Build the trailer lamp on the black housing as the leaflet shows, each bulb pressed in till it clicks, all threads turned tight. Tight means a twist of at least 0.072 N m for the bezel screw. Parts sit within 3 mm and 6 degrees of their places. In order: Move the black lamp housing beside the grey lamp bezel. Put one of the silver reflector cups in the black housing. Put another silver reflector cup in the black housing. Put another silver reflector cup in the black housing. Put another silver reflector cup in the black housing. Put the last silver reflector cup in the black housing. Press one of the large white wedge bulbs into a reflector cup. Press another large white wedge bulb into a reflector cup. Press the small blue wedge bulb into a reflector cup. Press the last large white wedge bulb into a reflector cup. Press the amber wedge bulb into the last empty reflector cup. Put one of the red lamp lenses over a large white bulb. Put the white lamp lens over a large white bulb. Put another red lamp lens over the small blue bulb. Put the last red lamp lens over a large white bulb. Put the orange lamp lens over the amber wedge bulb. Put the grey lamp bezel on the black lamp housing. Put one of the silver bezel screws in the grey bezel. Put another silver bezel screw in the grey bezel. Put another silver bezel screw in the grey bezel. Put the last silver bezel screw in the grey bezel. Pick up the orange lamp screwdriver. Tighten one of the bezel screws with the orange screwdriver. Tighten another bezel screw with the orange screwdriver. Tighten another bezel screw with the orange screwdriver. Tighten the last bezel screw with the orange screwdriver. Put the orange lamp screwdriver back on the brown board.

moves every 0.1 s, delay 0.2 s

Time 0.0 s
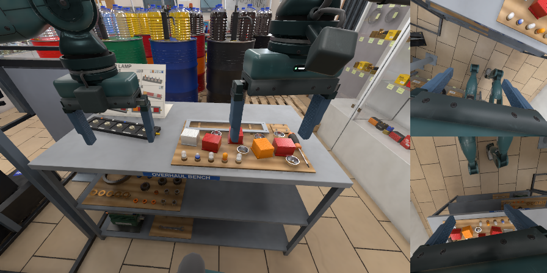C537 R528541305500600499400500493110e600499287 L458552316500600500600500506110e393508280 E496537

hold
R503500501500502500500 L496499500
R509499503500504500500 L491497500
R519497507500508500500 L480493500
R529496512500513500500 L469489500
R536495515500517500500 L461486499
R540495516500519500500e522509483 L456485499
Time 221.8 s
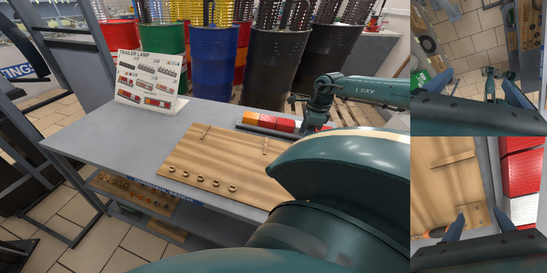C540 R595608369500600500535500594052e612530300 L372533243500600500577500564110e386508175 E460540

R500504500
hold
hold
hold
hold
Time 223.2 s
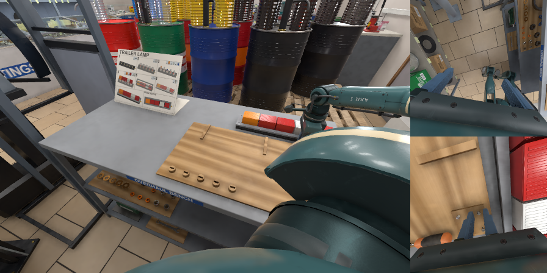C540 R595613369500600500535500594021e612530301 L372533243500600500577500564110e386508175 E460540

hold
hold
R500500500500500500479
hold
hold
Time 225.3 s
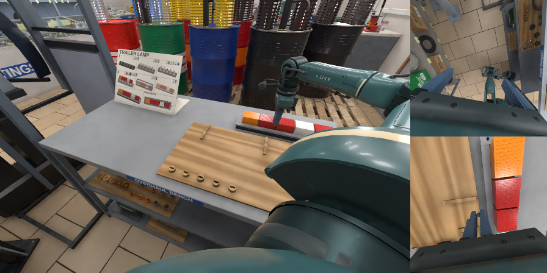C540 R565596391500600499524501597008e600539321 L372533243500600500577500564110e386508175 E460540

R454500533501495500500
R456503532501496500500e456509531
R461507528500496499500e455507527
R472515521501497499500
R484522512501498500500
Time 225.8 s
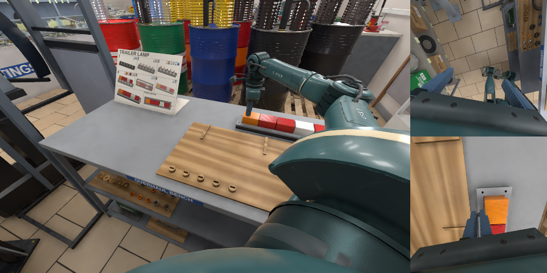C540 R544597406500600499517501599008e577546339 L372533243500600500577500564110e386508175 E460540

R494519505
R499512502
hold
R500501500
hold
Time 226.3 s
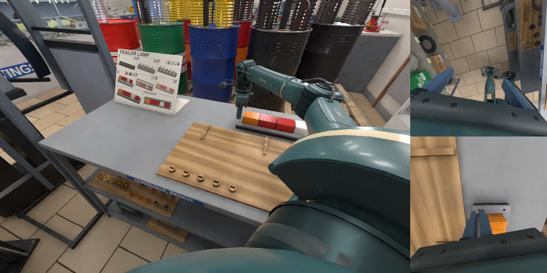C540 R540605409500600500515500599008e571549342 L372533243500600500577500564110e386508175 E460540

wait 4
R501500500
R502501500
R503504499
R503506499
R502508500
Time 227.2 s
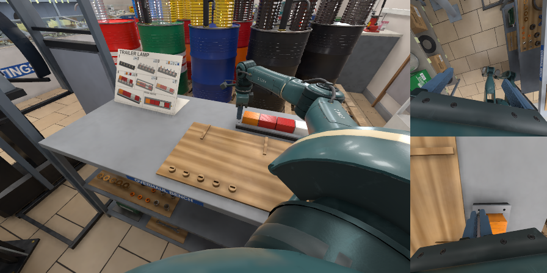C540 R540606409500600500516500599008e572549341 L372533243500600500577500564110e386508175 E460540

R501509500
R500508500
R500507500
R500505500
R500503500
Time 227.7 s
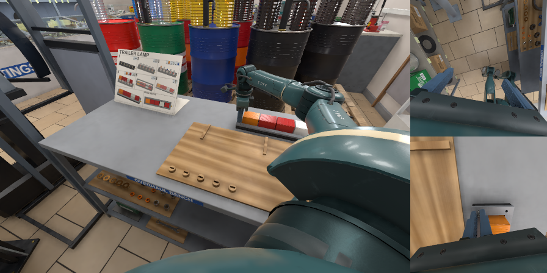C540 R541609409500600500515500599008e572550341 L372533243500600500577500564110e386508175 E460540

hold
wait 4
R500501500
hold
R500502500
R500503500
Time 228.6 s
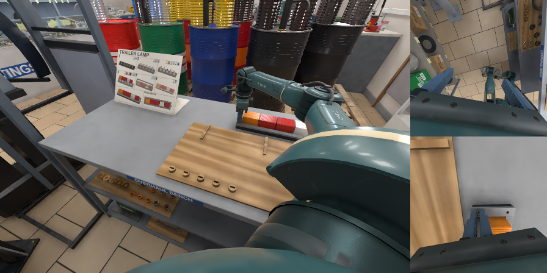C540 R541610409500600500516500599008e572551341 L372533243500600500577500564110e386508175 E460540

hold
R500501500500500500510
R500502500500500500508
hold
R500500500
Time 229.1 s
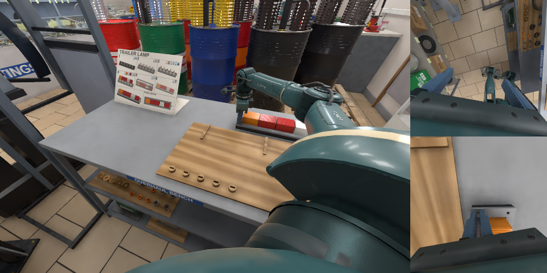C540 R541611409500600500516500599016e572551341 L372533243500600500577500564110e386508175 E460540

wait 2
R500493500
R501484500
R502473498
R505467494500501500500
R514471486500503500500
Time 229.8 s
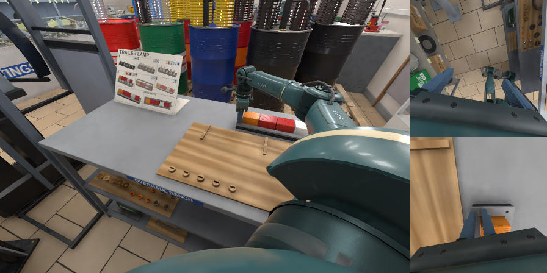C540 R541607409500600500516500599016e573549341 L372533243500600500577500564110e386508175 E460540

R523481477500505500504
R531490469500507500500
R535496464500508500500
R537499462500508500500
R537500461499508500500
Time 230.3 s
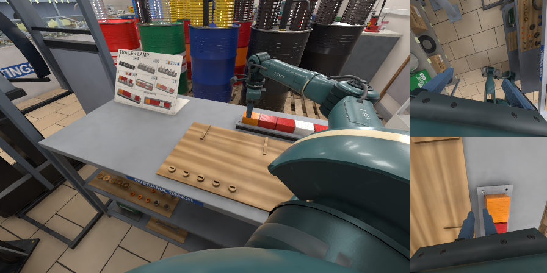C540 R554596396500600501525499597020e591543330 L372533243500600500577500564110e386508175 E460540

R537500461499508501500
R537500462499508501500
R537499462500508500500e525481459
R537499462500508500500e522484457
R536500463500508500500e518486458
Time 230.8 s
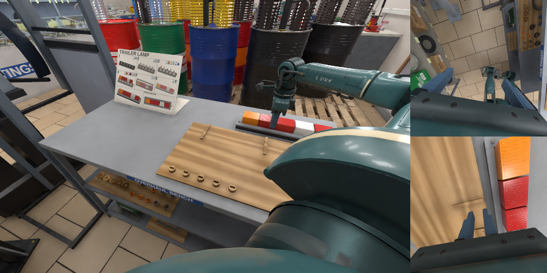C540 R572596377500600500538500592020e608532309 L372533243500600500577500564110e386508175 E460540

R535503464499507500500
R528513471499506500500
R520523479499504500500
R511529489500502500500
R504530496
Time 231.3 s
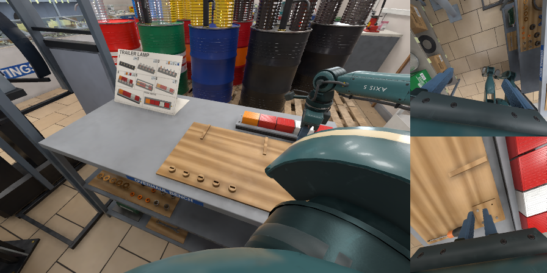C540 R590601358500600500550500586020e615526291 L372533243500600500577500564110e386508175 E460540

R501522499
R500512501
hold
hold
hold
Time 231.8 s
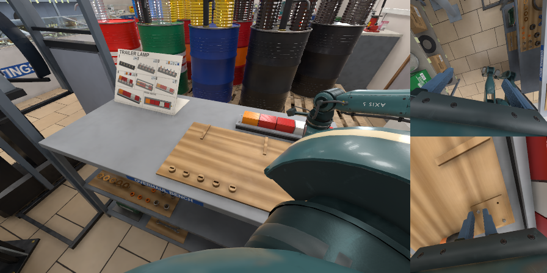C540 R591611357500600500551500586020e614526292 L372533243500600500577500564110e386508175 E460540

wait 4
R500501500
R500502499
R500505499499500500500
R499507499
R499507500
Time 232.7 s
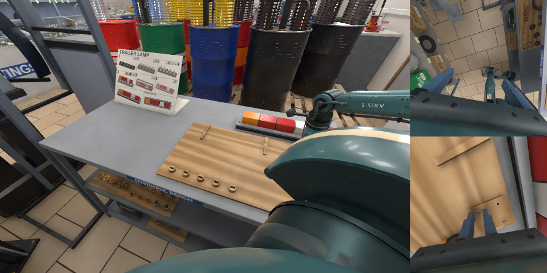C540 R591612357500600500551500586020e614526293 L372533243500600500577500564110e386508175 E460540

R500505500e500504502
Re501504499
hold
hold
R500500500500500500480
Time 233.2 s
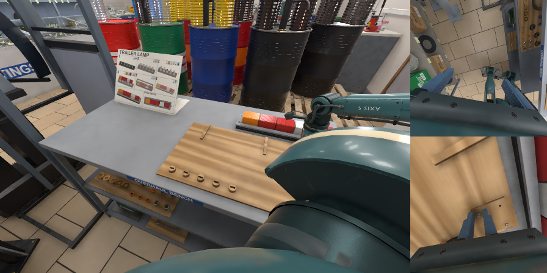C540 R591614357500600500551500586020e614528293 L372533243500600500577500564110e386508175 E460540

hold
hold
hold
hold
hold
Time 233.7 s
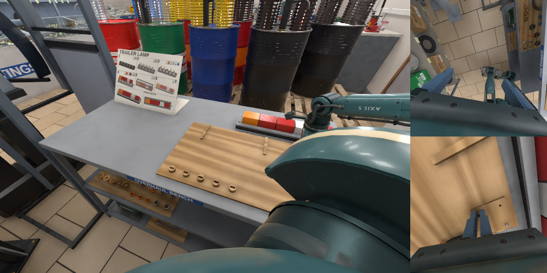C540 R591614357500600500551500586008e614528293 L372533243500600500577500564110e386508175 E460540

R500497500
R500493500
R500484500
R500476500
R500469500
R500467500
R500473500
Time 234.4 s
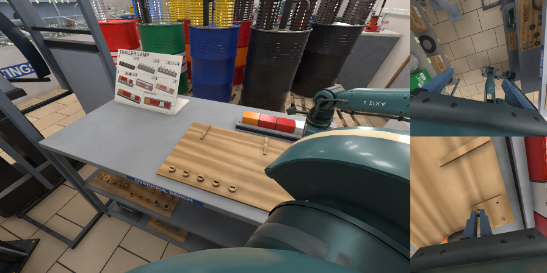C540 R591604357500600500551500586008e615526290 L372533243500600500577500564110e386508175 E460540

R500483500
R500492500
hold
hold
hold
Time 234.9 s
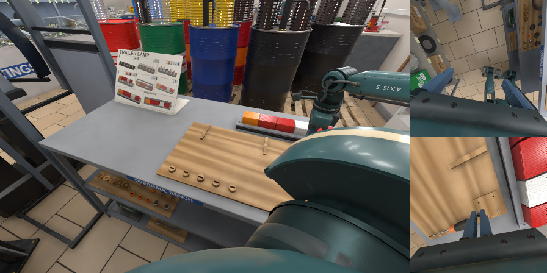C540 R591595357500600500551500586008e615524288 L372533243500600500577500564110e386508175 E460540

B503501505
B512505519
B523510537
B532515551
B534516554
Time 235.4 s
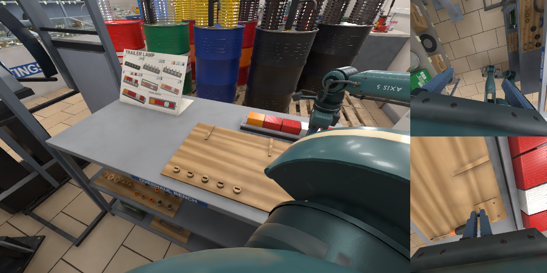C540 R591595357500600500551500586008e618524285 L372533243500600500577500564110e387508177 E460540

B530514548
B520509533
hold
hold
hold
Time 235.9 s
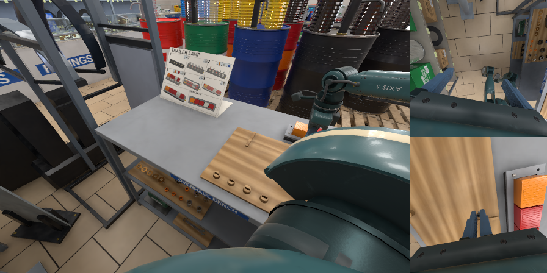C540 R591595357501600499551500586008e615524289 L372533244500600500577500564110e387508175 E460540

hold
hold
hold
hold
R500498501
R501495505500501500500
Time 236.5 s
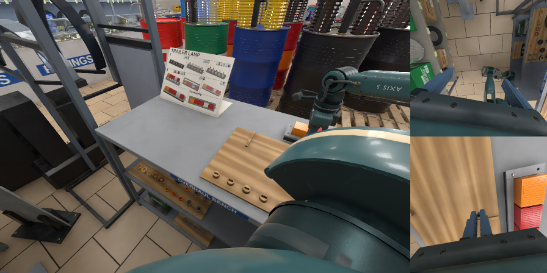C540 R591595357500600500551500586008e615524288 L372533243500600500577500564110e386508175 E460540

R503495516500503500500
R504496528500504500500
R507500542500506500500
R509504551501508500500
R510506555501508499500
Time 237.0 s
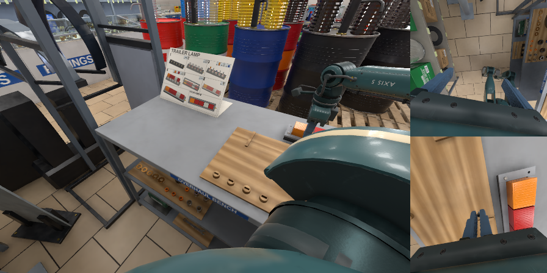C540 R592593366500600499555501584008e613527298 L372533243500600500577500564110e386508175 E460540

R509506556501508499500
R509508554501508499500
R509511549501507499500
R507517536500506499500
R504521523
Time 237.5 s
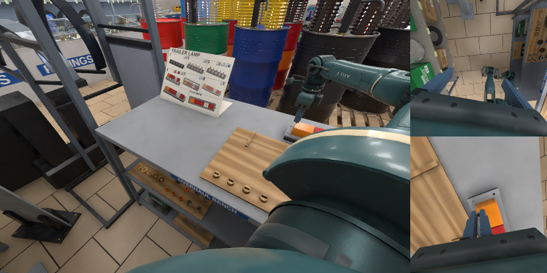C540 R598597397500600500567501574008e599539322 L372533243500600500577500564110e386508175 E460540

R502517511501501499500
R502510504
R501504501
hold
hold
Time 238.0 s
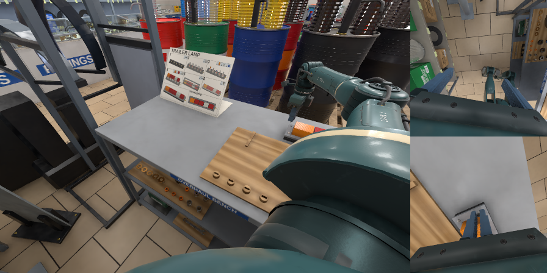C540 R599605404500600500570500572008e592544329 L372533243500600500577500564110e386508175 E460540

hold
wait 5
R501500499
hold
hold
hold
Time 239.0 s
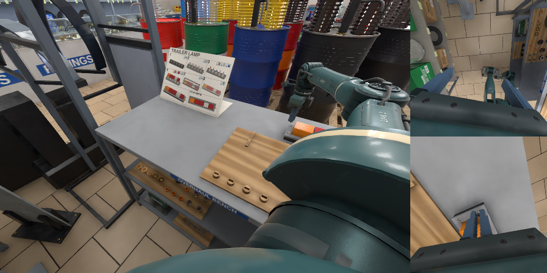C540 R599604403500600500570500572008e592544329 L372533243500600500577500564110e386508175 E460540

R501501500
R502502499
R503504498
R504506498
R503508498
R502509498
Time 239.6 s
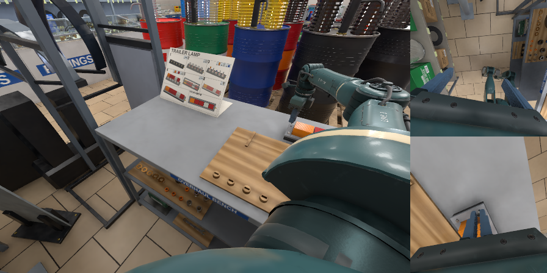C540 R600606403500600500570500572008e593544328 L372533243500600500577500564110e386508175 E460540

R501508499
R501507500
R500506500
hold
R500507500
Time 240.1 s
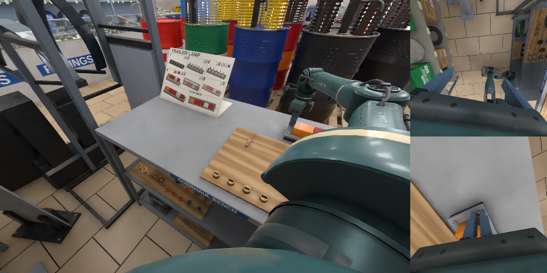C540 R601609403500600501570499572008e593544329 L372533244500600500577500564110e386508176 E460540

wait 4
R500504500
R500501500
R500496500
R500490500
R500489500
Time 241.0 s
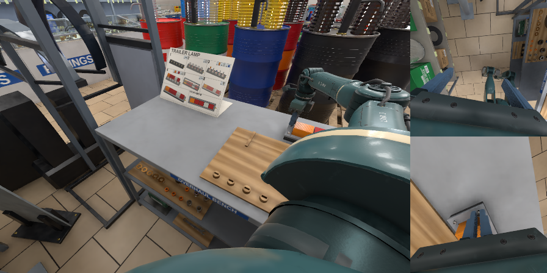C540 R601608402500600500570500572008e593544328 L372533243500600500577500564110e386508175 E460540

R500492500
R500496500
hold
hold
hold
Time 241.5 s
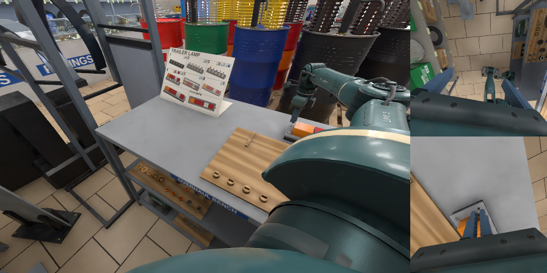C540 R601605402500600500570500572008e594543328 L372533243500600500577500564110e386508175 E460540

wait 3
R500501501
R499502501
R499504501
R499506501
R499507501
R499508500
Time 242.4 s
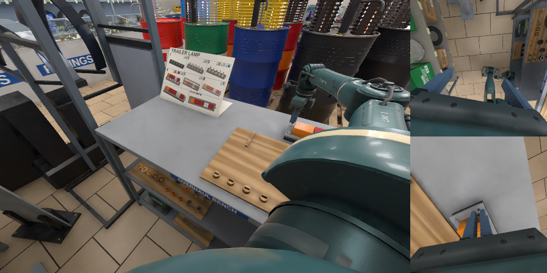C540 R600606403500600500570500572008e593544328 L372533243500600500577500564110e386508175 E460540

R500508500
R500507500
R500505500
R500503500
hold
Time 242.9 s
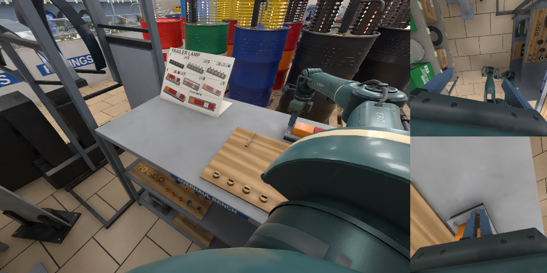C540 R600610403500600500570500572008e592545329 L372533243500600500577500564110e386508175 E460540

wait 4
R500501500
hold
R500502500
R500503500
R500503500
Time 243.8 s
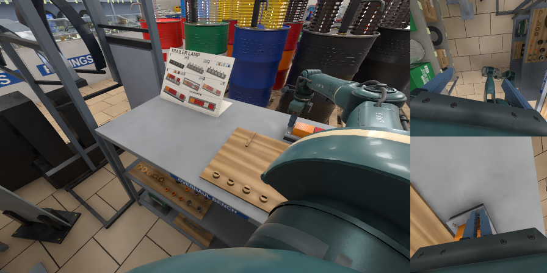C540 R600611403500600500570500572008e592545329 L372533243500600500577500564110e386508175 E460540

R500503500500500500510
R500503500500500500508
hold
hold
R500500500
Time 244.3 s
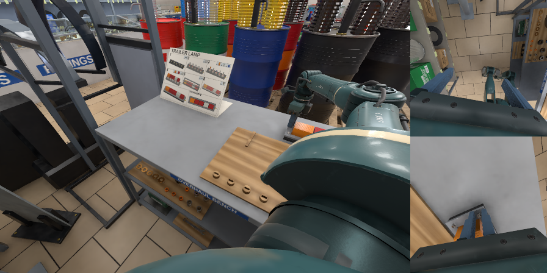C540 R600612403500600500570500572016e592545329 L372533243500600500577500564110e386508175 E460540

hold
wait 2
R500494500
R500486500
R500476500
R500471500
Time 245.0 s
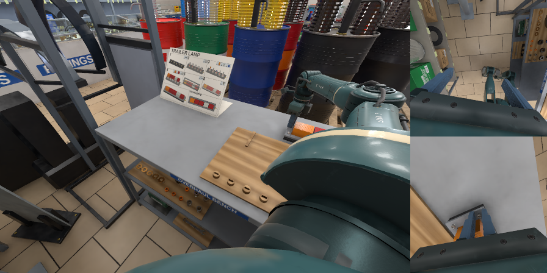C540 R600609403500600500570500572016e593545328 L372533243500600500577500564110e386508175 E460540

R500474500
R500482500
R500492500
R500498500
hold
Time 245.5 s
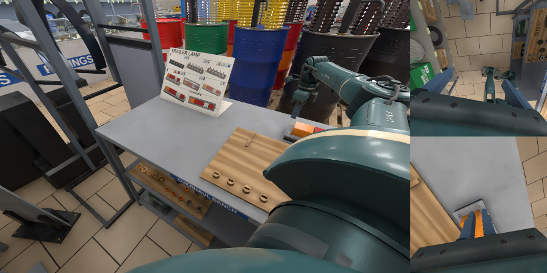C540 R600598403500600501570499572016e594542328 L372533243500600500577500564110e386508175 E460540

hold
B497499499
B489496495
B478491490
B466486485
B456482482
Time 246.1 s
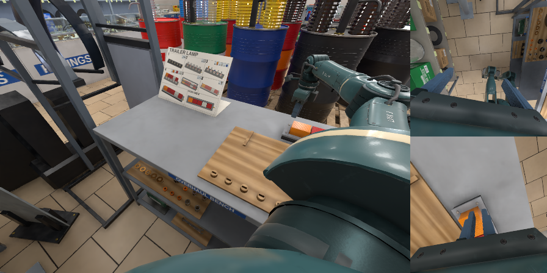C540 R600598403501600500570499572016e594542328 L372533244500600500577500564110e387508175 E460540

B449479479
B444478476
B440477474
B440476474
B442477475
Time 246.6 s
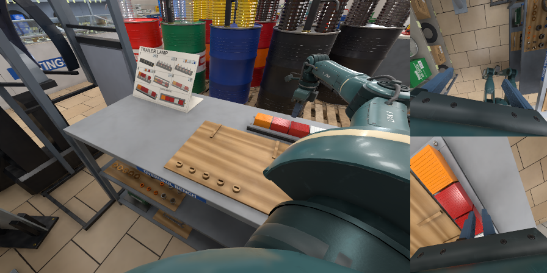C540 R600598403500600500570499572016e589542330 L372533243500600500577500564110e384508176 E460540

B446479477
B453482480
B462485483
B472488488
B483493493
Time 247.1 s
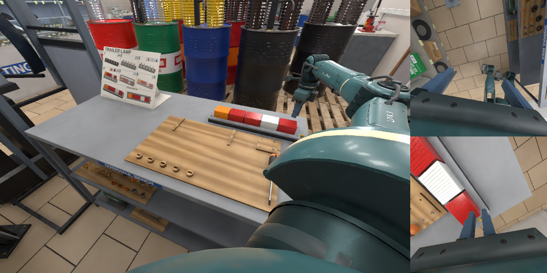C540 R600598403500600501570500572016e593542328 L372533243500600500577500564110e386508175 E460540

hold
hold
hold
hold
hold
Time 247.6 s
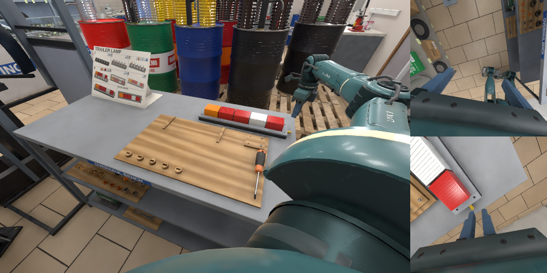C540 R600598403500600500570499572016e594542328 L372533243500600500577500564110e386508175 E460540

hold
R498500499500503500504
R496500497500506500500
R493500494500511500500
R490500493500516500500
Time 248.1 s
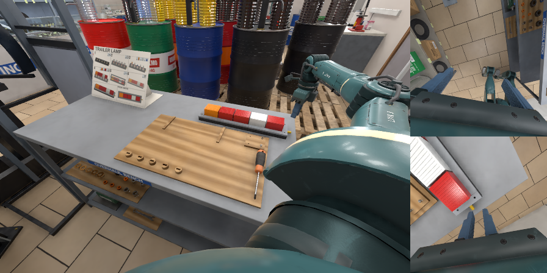C540 R599598402500600500573500569020e594542327 L372533243500600500577500564110e386508175 E460540

R489500492500518500500
R488500491500519500500
R488500491500519500500
R488500491500519500500
R488500491500520500500
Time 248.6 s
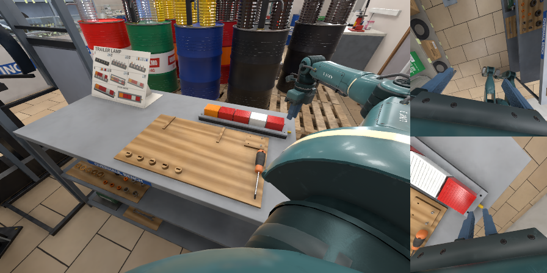C540 R593598398501600500591499542020e598539323 L372533243500600500577500564110e386508175 E460540

R487500491500520501500
R488500491501519501500
R488500491500519500500
R488500491500520500500
R487500492500520500500
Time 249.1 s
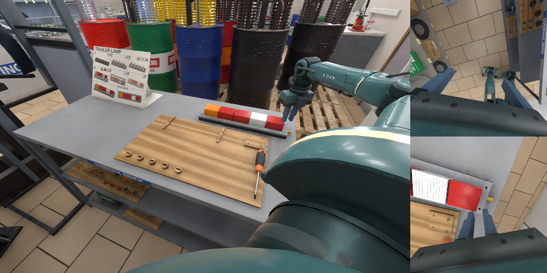C540 R587598393500600500600500507020e601537319 L372533243500600500577500564110e386508175 E460540

R488500491500519500500
R488500491500519500500
R488500491500520500500
R487500491500520501500
R488500491500519501500
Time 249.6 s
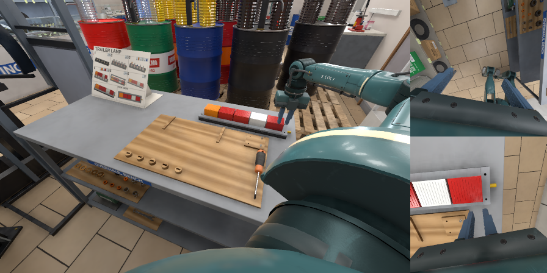C540 R580598387501600500594499467020e603535317 L372533243500600500577500564110e386508175 E460540

R488500491500519500500
R487501491500519500500
R487501491500519500500
R488500491500520500500
R488499491500520500500
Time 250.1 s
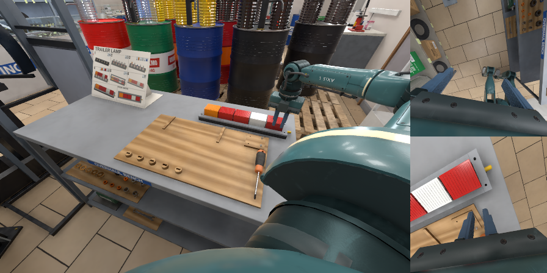C540 R573598383500600500577499436020e604533315 L372533243500600500577500564110e386508175 E460540

R488500491500519501500
R488500492500519501500e502503498
R488500492500520500500
R487500491500519500500
R488501490500519500500
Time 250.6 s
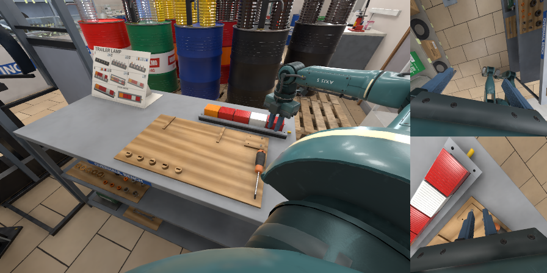C540 R566598378500600500548500412020e605534314 L372533243500600500577500564110e386508175 E460540

R488500491501520500500
R487500491500520500500
R487501491500519501500
R488504492500518501500
R490508493500516500500
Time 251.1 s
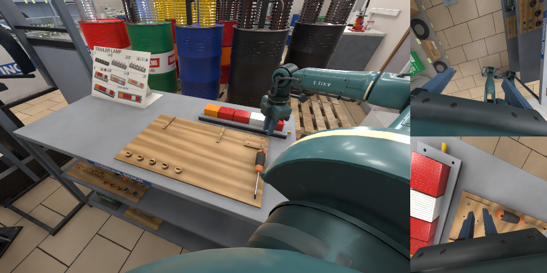C540 R560599373500600500514500401020e605533314 L372533243500600500577500564110e386508175 E460540

R493516495500511500500
R496522496500507500500
R498519498
R499511500
hold
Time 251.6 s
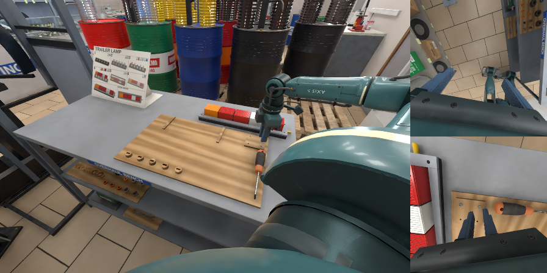C540 R557607371500600500499500400020e604534315 L372533243500600500577500564110e386508175 E460540

R501501500
hold
R500500500
hold
hold
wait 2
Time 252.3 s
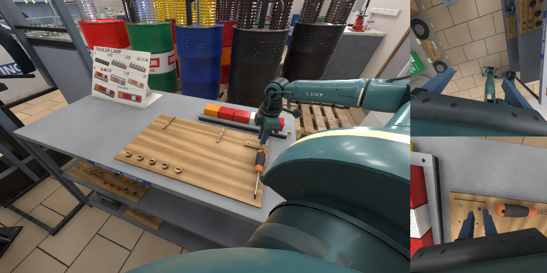C540 R557608371500600500499500400020e604534315 L372533243500600500577500564110e386508175 E460540

hold
R499500501
hold
R499500500
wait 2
R501503499
R502507499
R503511498
R503513498
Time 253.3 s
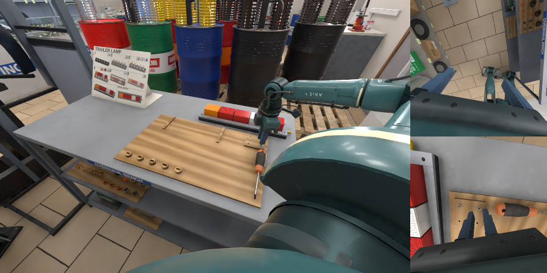C540 R557609371500600500499500400020e604534316 L372533243500600500577500564110e386508175 E460540

R503511498
R502507500
hold
hold
R499500500500500500480
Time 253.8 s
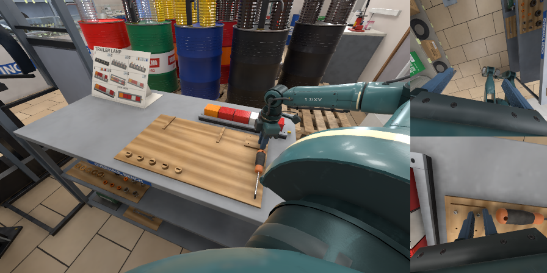C540 R558614370500600500499500400020e604534316 L372533243500600500577500564110e386508175 E460540

hold
R500500500
hold
hold
hold
